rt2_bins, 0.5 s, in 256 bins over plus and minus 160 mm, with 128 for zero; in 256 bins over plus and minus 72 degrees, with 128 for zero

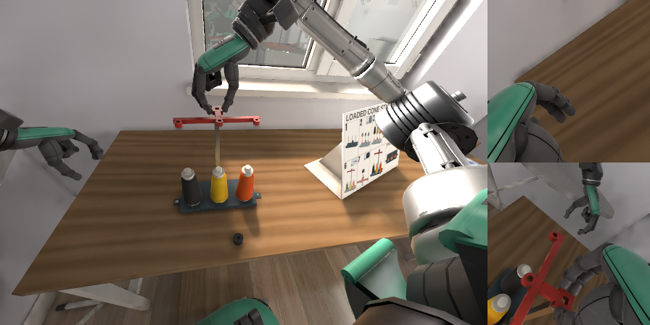R 500 -162 303, -1 0 -100, 25 97 0, 19, tips 15 31 124, 23 64 125, 6 64 125, -10 43 56, -22 42 51. L 600 159 143, -11 -19 -98, -88 48 0, 58, tips 15 -10 125, 24 -83 126, 6 -83 126, -10 -40 66, -22 -40 59. Base. Head -28 34. Camera 164 -41 475, 61 -38 -69, -45 -89 9

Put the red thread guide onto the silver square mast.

0 131 128 123 128 128 128 244 128 128 128 128 128 128 128 128 128 128 128 128 128 128 128 128 128 128 128 128 128 100 128 128 128 128 128 128 128 128 128 128 128 128 128 128 128 128 128 128 128 128
